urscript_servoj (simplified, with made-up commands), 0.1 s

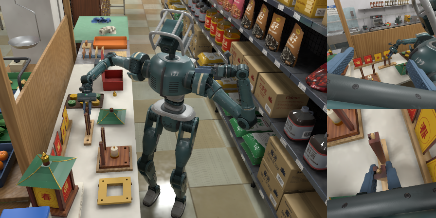R joints 112 120 -121 124 -83 50 -34, 340 -414 141, 56 36 -74, 54 -84 0, 20. L joints 34 61 38 128 -39 76 -21, 236 233 548, 24 -97 -7, -93 -20 -32, 110. Torso joints 457. Base. Camera 1482 619 1154, -76 -35 -55, -43 90 4
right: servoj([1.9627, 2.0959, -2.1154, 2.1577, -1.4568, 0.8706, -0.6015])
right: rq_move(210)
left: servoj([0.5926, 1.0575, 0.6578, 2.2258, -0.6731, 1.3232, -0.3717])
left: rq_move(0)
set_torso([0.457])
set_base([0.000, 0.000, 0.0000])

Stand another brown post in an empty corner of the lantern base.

right: servoj([1.9540, 2.0997, -2.0486, 2.1790, -1.4451, 0.9123, -0.5639])
right: rq_move(233)
left: servoj([0.5923, 1.0571, 0.6589, 2.2257, -0.6729, 1.3240, -0.3715])
set_base([0.000, 0.000, -0.0001])
